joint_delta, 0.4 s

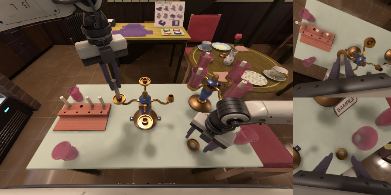R joints 89 60 -114 134 -108 73 121, 302 -228 51, 0 0 -100, -70 -71 0, 76. L joints 107 32 -91 98 -75 96 96, 448 123 268, 0 0 -100, 50 -87 0, 16. Torso joints 348. Base. Head 0 50. Camera 147 0 552, 64 0 -77, 0 -100 0

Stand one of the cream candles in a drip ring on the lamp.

R500500500499501500499500 L492501495505492492502484 B500500500
